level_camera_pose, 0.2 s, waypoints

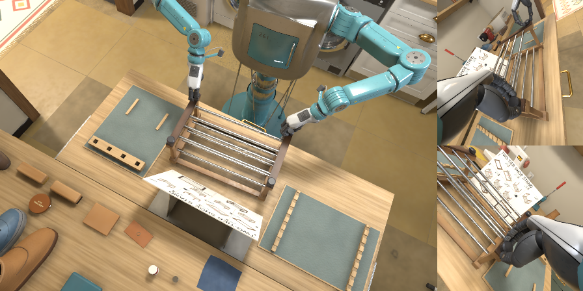R -35 1069 736, 1 100 -1, -25 -1 -97, 22, tips 15 29 124, 24 66 125, 7 66 125. L 334 1066 577, 0 100 -1, 96 0 27, 23, tips 16 -28 124, 24 -66 125, 7 -66 125. Base. Camera 1271, 5 90 43, 100 -5 0
R491767434501600499475499403022t500500500i500500500m500500500 L583766394500600499596500527023t500500500i500500500m500500500 B500500500

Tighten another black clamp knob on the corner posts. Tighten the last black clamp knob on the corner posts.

R491767434500600499442499418007t503516496i499491498m499490497 L583766394500600500600500490008t500487497i499506498m500506498
